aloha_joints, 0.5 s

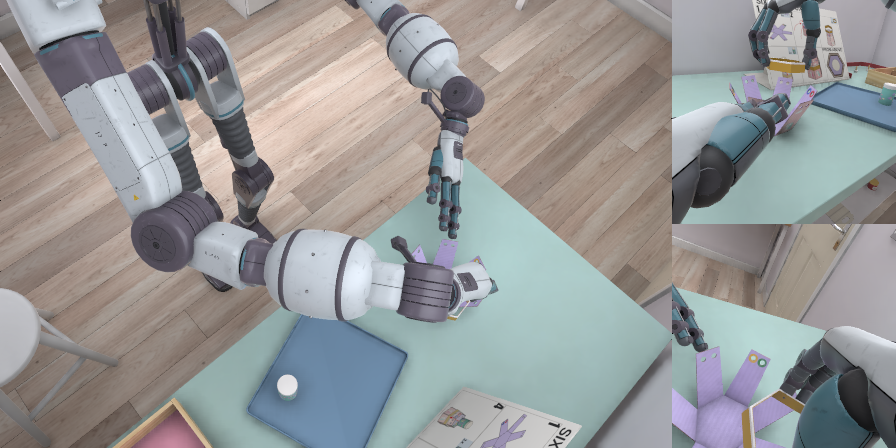R joints 55 10 -38 71 59 -75 -32, 763 66 929, -8 5 -100, 41 91 1, 70, tips 22 12 153, 30 102 155, 5 102 154. L joints 6 38 -7 101 84 -55 -12, 535 233 837, -13 -63 -77, -93 35 -13, 35, tips 73 -128 92, 38 -177 120, 6 -190 126. Torso joints 562. Base. Camera 853 -400 1932, -31 35 -88, 68 73 6
[0.102, 0.663, -0.126, 1.766, 1.471, -0.955, -0.213, 0.30, 0.073, -0.128, 0.092, 0.038, -0.177, 0.120, 0.006, -0.190, 0.126, 0.956, 0.175, -0.662, 1.233, 1.024, -1.307, -0.567, 0.59, 0.022, 0.012, 0.153, 0.030, 0.102, 0.155, 0.005, 0.102, 0.154, 0.562, 0.000, 0.000, 0.000]

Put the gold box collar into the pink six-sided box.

[0.113, 0.653, -0.139, 1.756, 1.463, -0.953, -0.216, 0.30, 0.072, -0.128, 0.092, 0.038, -0.177, 0.120, 0.006, -0.189, 0.126, 0.935, 0.168, -0.667, 1.198, 1.018, -1.270, -0.601, 0.46, 0.023, 0.029, 0.152, 0.030, 0.091, 0.154, 0.006, 0.097, 0.153, 0.562, 0.000, 0.000, 0.000]
